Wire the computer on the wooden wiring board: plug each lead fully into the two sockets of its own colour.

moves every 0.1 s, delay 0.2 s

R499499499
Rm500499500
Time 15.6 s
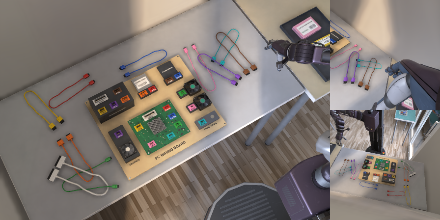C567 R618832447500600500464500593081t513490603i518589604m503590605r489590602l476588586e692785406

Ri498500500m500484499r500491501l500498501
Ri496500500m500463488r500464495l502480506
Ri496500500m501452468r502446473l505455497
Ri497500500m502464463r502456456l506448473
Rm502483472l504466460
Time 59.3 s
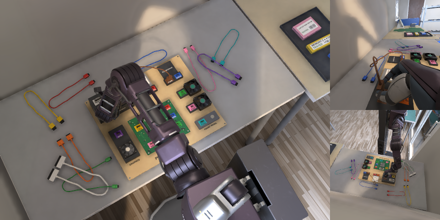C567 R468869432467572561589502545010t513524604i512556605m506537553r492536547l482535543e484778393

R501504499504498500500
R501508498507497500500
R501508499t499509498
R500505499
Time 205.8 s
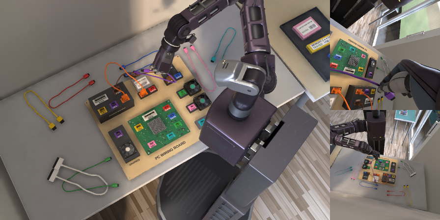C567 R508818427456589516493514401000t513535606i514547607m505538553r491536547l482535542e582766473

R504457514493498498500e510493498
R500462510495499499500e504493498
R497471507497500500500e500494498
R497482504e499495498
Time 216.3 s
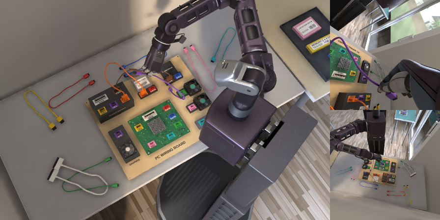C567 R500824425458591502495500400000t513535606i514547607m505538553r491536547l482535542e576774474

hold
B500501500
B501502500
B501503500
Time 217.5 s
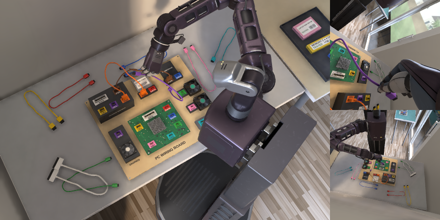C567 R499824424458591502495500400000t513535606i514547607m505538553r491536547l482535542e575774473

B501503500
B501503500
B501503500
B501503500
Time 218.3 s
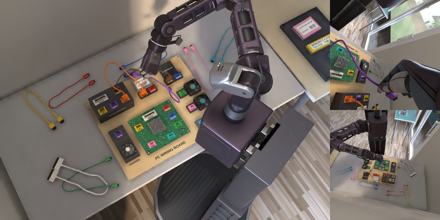C567 R497824423458591502495500400000t513535606i514547607m505538553r491536547l482535542e573774472

B501505500
B501505500
B502505500
B502505500
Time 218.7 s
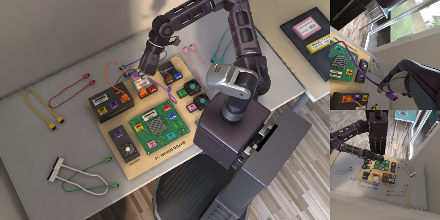C567 R495824422458591502495500400000t513535606i514547607m505538553r491536547l482535542e571774471

B502505500
B502505500
B502505500
B501505500
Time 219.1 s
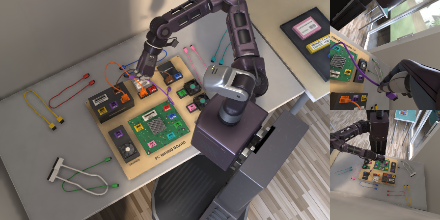C567 R493824421458591502496500400000t513535606i514547607m505538553r491536547l482535542e569774470

B501505500
B502506500
B502506500
B502505500
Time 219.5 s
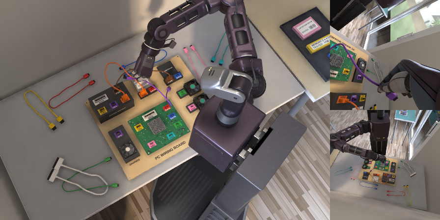C567 R491824420458591502495500400000t513535606i514547607m505538553r491536547l482535542e567774469

B502505500
B502505500
B502505500
B501504500
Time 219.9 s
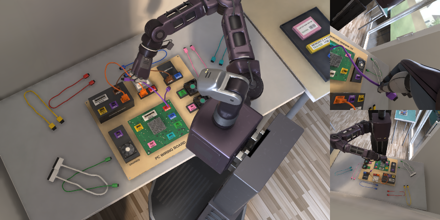C567 R489824418458591502495500400000t513535606i514547607m505538553r491536547l482535542e565774467

B501504500
B501504500
B502504500
B502504500
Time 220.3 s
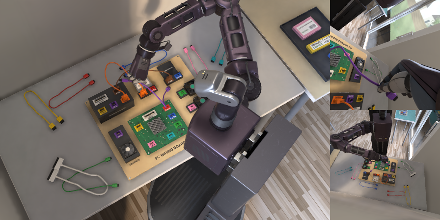C567 R487824417458591502496500400000t513535606i514547607m505538553r491536547l482535542e563774466

B501504500
B501503500
B501503500
hold
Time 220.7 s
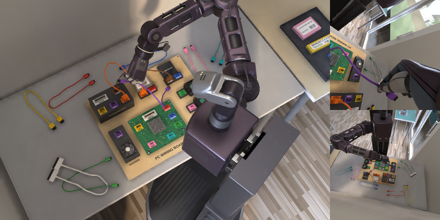C567 R485824417458591502495500400000t513535606i514547607m505538553r491536547l482535542e562774465

B501502500
B501502500
hold
B500501500
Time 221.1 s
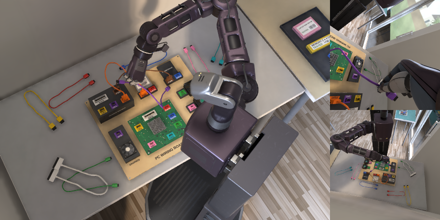C567 R485824416458591502495500400000t513535606i514547607m505538553r491536547l482535542e561774465

hold
B500501500
hold
B501502500
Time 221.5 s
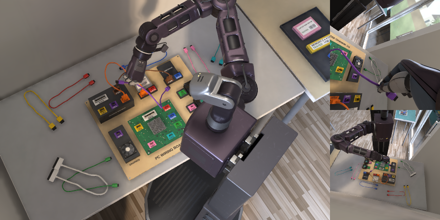C567 R484824416458591502495500400000t513535606i514547607m505538553r491536547l482535542e561774465

hold
hold
hold
B500501500
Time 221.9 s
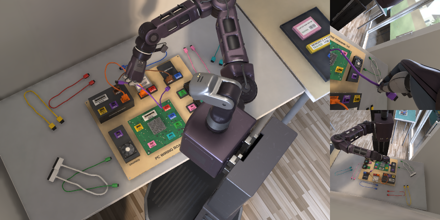C567 R484824415458591502495500400000t513535606i514547607m505538553r491536547l482535542e560774464

hold
B501501500
B501502500
hold
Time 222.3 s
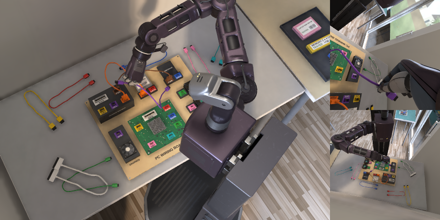C567 R484824415458591502495500400000t513535606i514547607m505538553r491536547l482535542e560774464

B501503500
B501503500
B501503500
B501503500
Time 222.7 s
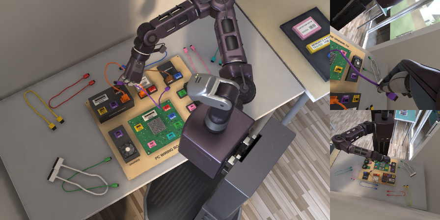C567 R483824415458591502495500400000t513535606i514547607m505538553r491536547l482535542e559774464

B501504500
B501504500
B501504500
B502504500
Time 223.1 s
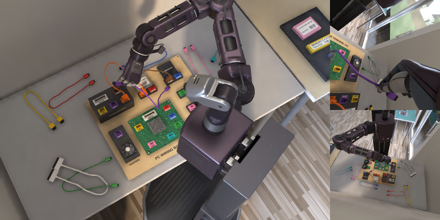C567 R481824414458591502495500400000t513535606i514547607m505538553r491536547l482535542e557774463

B502504500
B502505500
B502505500
B502505500
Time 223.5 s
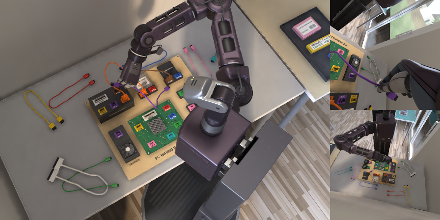C567 R479824413458591502495500400000t513535606i514547607m505538553r491536547l482535542e556774462

B501505500
B501505500
B502505500
B502505500
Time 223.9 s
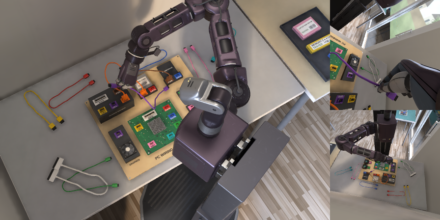C567 R478824412458591502495500400000t513535606i514547607m505538553r491536547l482535542e554774461

B502505500
B502505500
B502505500
B502505500
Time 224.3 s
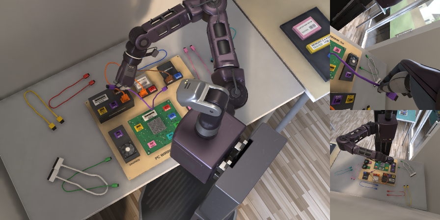C567 R475824411458591502495500400000t513535606i514547607m505538553r491536547l482535542e552774459

B502505501
B501505500
B501505500
B502505500
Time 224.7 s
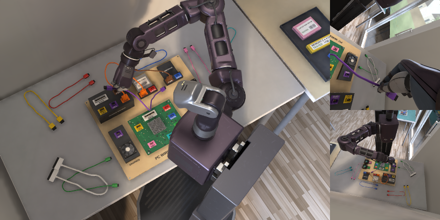C567 R474824410458591502496500400000t513535606i514547607m505538553r491536547l482535542e550774459

B502505500
B501504500
B501504500
R501499498 B502504500
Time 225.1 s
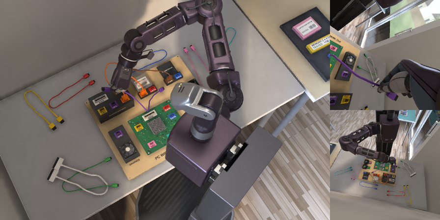C567 R472824408458591502496500400000t513535606i514547607m505538553r491536547l482535542e548774457

B502504500
B501503500
B501503500
B501503500
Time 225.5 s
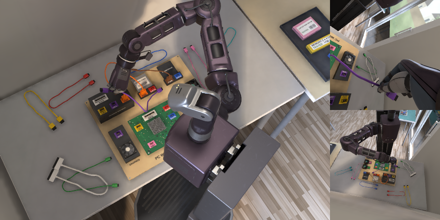C567 R470824407458591502496500400000t513535606i514547607m505538553r491536547l482535542e547774456

B501503500
hold
B500501500
B500501500
